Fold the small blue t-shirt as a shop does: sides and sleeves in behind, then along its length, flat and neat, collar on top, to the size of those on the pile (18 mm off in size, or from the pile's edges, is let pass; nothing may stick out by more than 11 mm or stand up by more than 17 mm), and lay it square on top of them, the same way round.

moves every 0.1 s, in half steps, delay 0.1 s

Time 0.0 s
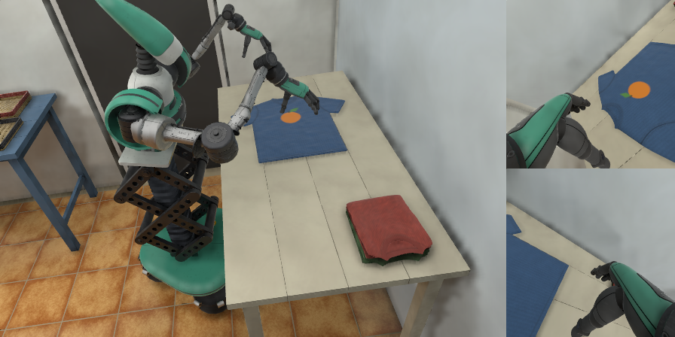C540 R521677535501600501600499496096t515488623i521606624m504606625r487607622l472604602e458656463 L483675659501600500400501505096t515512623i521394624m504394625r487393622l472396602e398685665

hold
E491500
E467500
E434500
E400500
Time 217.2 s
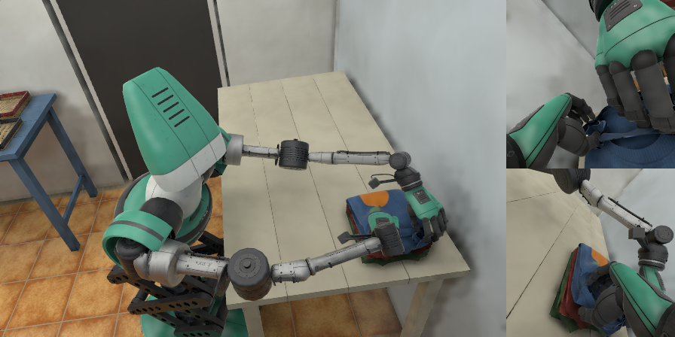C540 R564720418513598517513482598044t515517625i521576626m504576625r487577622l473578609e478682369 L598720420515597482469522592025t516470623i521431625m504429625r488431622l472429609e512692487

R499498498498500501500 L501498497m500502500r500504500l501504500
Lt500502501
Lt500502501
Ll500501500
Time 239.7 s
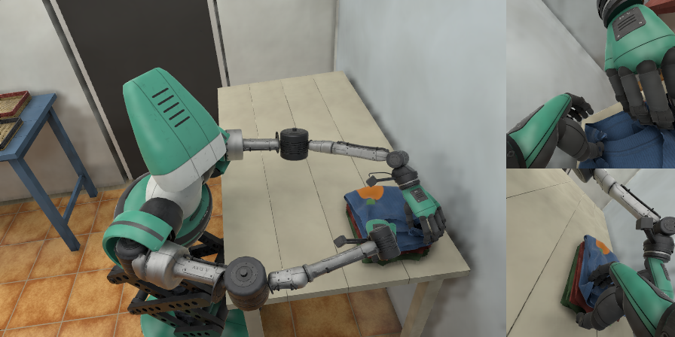C540 R562723414512599510515488598063t515508625i521586626m504586625r487587622l472588609e476683363 L596719420514597479469524592056t515489625i521418625m504418625r487418622l472416609e513687495

R497498488e496492493 L500500484
R499500487 L502500487499496498500
R499498487499502498500 L502498487
R498502489 L500500488497496499500
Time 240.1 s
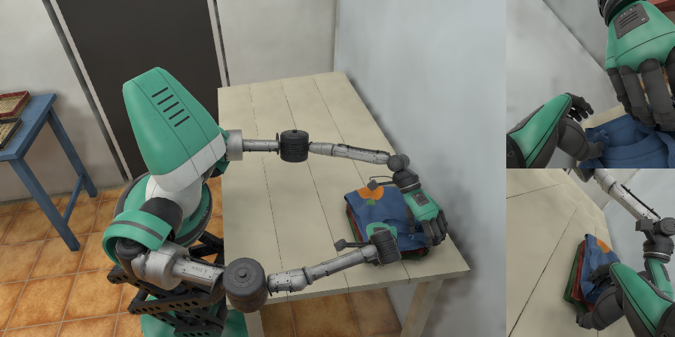C540 R562723411513599510515488598063t515508625i521586626m504586625r487587622l472588609e475682362 L597719417515597479468525591056t515489625i521418625m504418625r487418622l472416609e513687492

R500500488 L502498487
R499500487500502500500 L503498489498496497500t500499500
R499498487 L503498489
R499498487 L502500492499498498500
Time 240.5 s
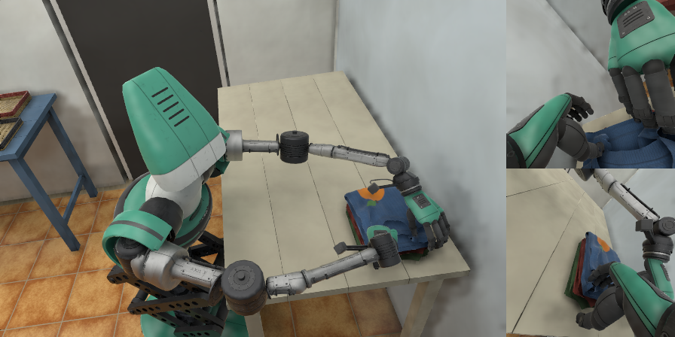C540 R562724409513599510516488598063t515508625i521586626m504586625r487587622l472588609e475682360 L597719415517596478466527590056t515489625i521418625m504418625r487418622l472416609e513687491

R498498489 L500498488497498499500
R499500487500502500500 L501498490497496499500e501496502
R499500487 L500500488497496499500e501496502
R499500487499502498500 L503498489498496497500
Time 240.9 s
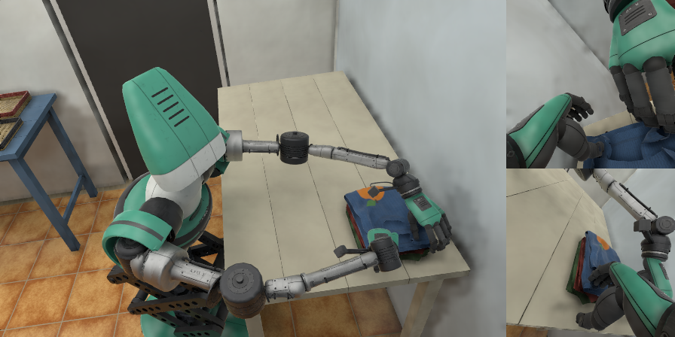C540 R562724406513599510517488598063t515508625i521586626m504586625r487587622l472588609e474682359 L598719412518596477465528589055t515488625i521418625m504418625r487418622l472416609e513687491

R499498487 L502498487
R498498485 L502498487499498498500
R498498485 L501498486497498499500
R498498485 L501498483497498499500
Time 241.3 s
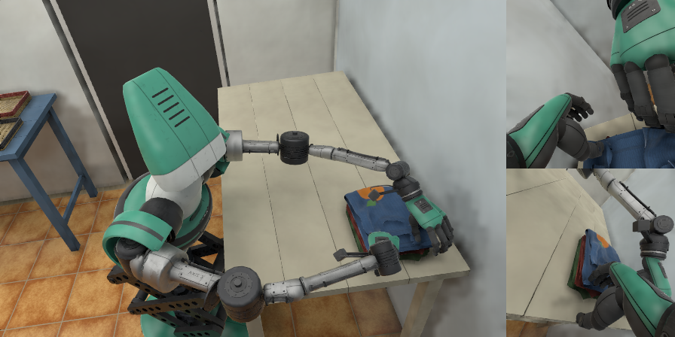C540 R562724403514599509518488598063t515508625i521586626m504586625r487587622l472588609e473682356 L598719410520595476463530588055t515488625i521418625m504418625r487418622l472416609e513687489

R498498485 L501498483
R498498485 L501496483
R499496487 L500494484
R500496488 L501494486
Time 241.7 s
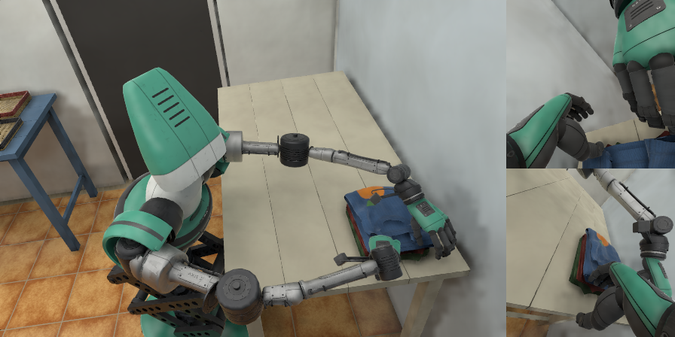C540 R562723400514599509518488598063t515508625i521586626m504586625r487587622l472588609e472682356 L599719406520595475462531587055t515488625i521418625m504418625r487418622l472416609e512686486

R500496493 L501496490
R500498496 L500498493
hold
L499498498
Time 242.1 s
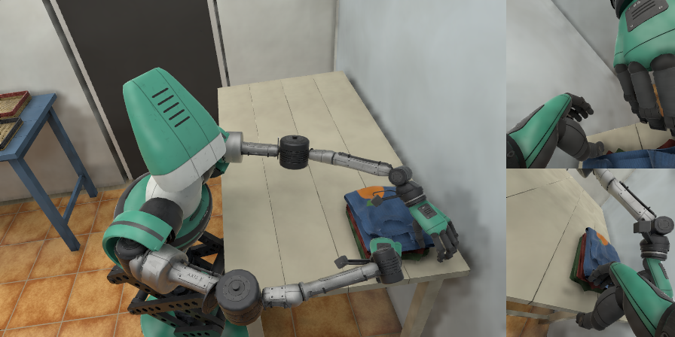C540 R562723398514599509518488598063t515508625i521586626m504586625r487587622l472588609e472682355 L599718404520595475462531587055t515488625i521418625m504418625r487418622l472416609e512685482

hold
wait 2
R498496501t500502500i500498500m500497500r500497500l500496500 L498496501t500497500i500503500m500502500r500503500l500504500
R499492503t500508500i500492500m500492500r500492500l500491500 L499492503502498499500t500492500i500508500m500508500r500508500l500509500
R501484506t500511500i500489500m500488500r500488500l500487500 L499486505503498501500t500488500i500512500m500512500r500512500l500512500
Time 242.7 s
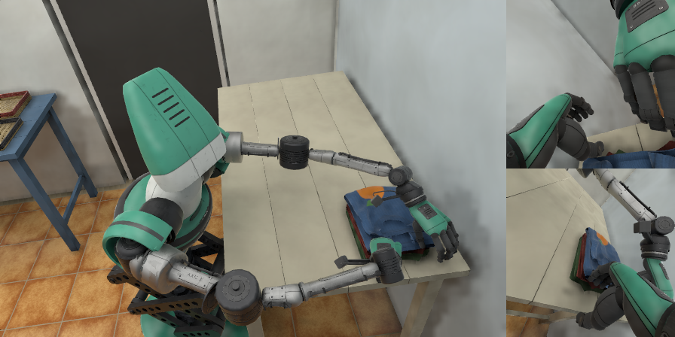C540 R562723398514599509518488598061t515509625i521585626m504584625r487585622l473585609e472682355 L599718404520595475462531587052t515487625i521420625m504419625r487420622l472418609e512685482

R502480508t500511500i500489500m500488500r500488500l500488500 L498482508t500498500i500501500m500500501r500505500l500504500
R502476511t500510500i500493500m500494500r500495500l500495500 L498480513504498502500t501488498i500506499m500502500r500505500l500504500
R504474514t500503500i500494500m500495500r500495500l500497500 L499480514505498501500t500497500i500503500m500504500
R503474517t500503500i500496500 L498484515505498501500t500494499i500504500m500504499
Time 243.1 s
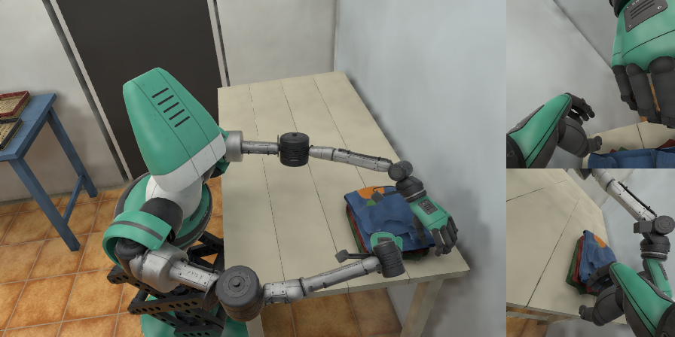C540 R562718400514599509518488598035t515522625i521572626m504572625r487573622l472573609e473680357 L599714406520596479461528588031t515474624i521430625m504427625r487430622l472428609e512683484

R504478518t500503499i500497499m500499500r500497500 L498488515507498503500t501485496i499509498m500507498
R504486521t501512497i500493498m500497499e503486512 L497494518507498503500t500499500i499500500m500501500
R502492522t500503500i500498500m500499500 L498496520508496502500t500493499i500504500m500502500
R501494525t500506499i500497500m500498500 L498500524507496500500t499509502i501496501m500499501
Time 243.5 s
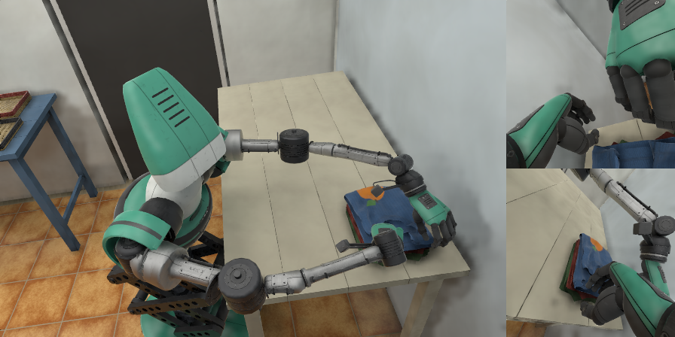C540 R563715404514599509518488598024t516529623i521566624m504569625r487570622l472572609e474678359 L598713410518597483459524588021t516468623i520434624m504431625r487430622l472428609e512681485

R504494530t499495501i500503501m500501501 L498498524507496500500
R505494532 L498498524508498502500
R504496533 L498496524507498503500
R502496534502498499500 L498498524505498501500
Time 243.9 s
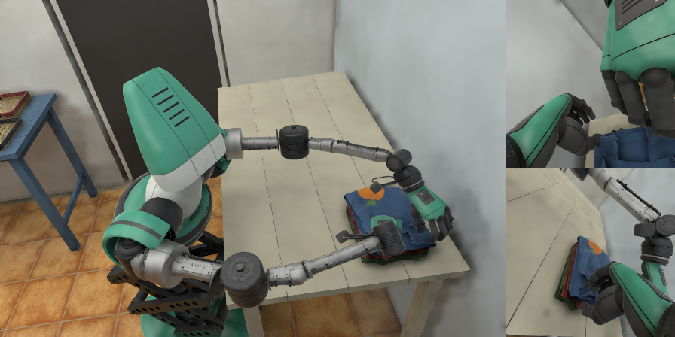C540 R564714411514599509518488598028t515525624i521568625m504569626r487570622l472572609e476677364 L598712416518598489457518588029t515475624i521431625m504431625r487430622l472428609e513680490

R502496534 L498500524507496500500
R503498536 L498498524508496502500
R504498533 L497498523508496502500
R503498531 L499498522508496502500
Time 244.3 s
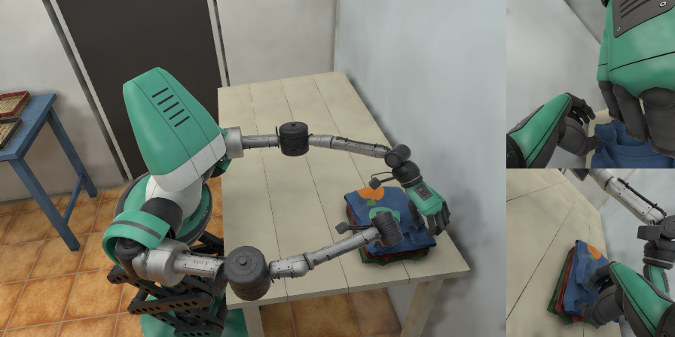C540 R565713417514598510517488598029t515525624i521569625m504569626r487570622l472572609e477677367 L598712420517598494454513588029t515475624i521431625m504431625r487430622l472428609e513680493

R501498528 L501500521507498500500
R501498525 L499500517505498501500
R502502522500498500500 L498504515507498503500
R503510520 L498512513507498503500e498492501
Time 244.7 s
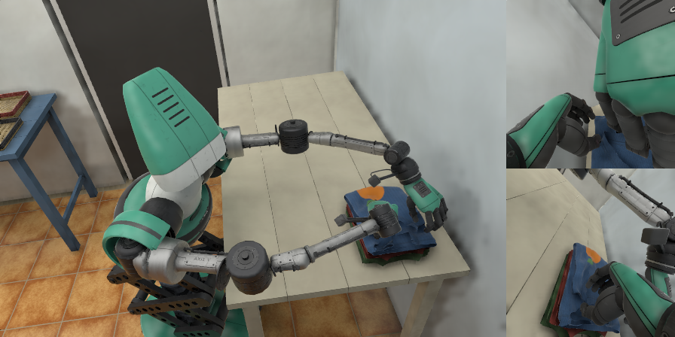C540 R565713423514598510517488598029t515525624i521569625m504569626r487570622l472572609e478677370 L598713424516599499452509588029t515475624i521431625m504431625r487430622l472428609e513679495

R500518516 L500520512505498501500
R502522511 L501520509504498502500
R501522509 L500520507504498502500
R501516506 L500514504
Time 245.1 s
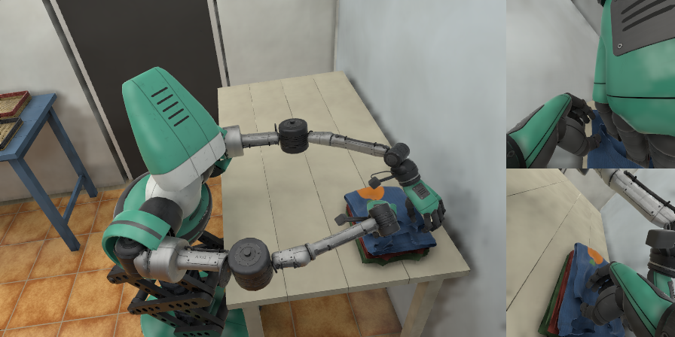C540 R565717426514599510516488598029t515525624i521569625m504569626r487570622l472572609e479679373 L598717427514599503451504587029t515475624i521431625m504431625r487430622l472428609e513678495

R499510503 L499508503
L498502501
hold
hold
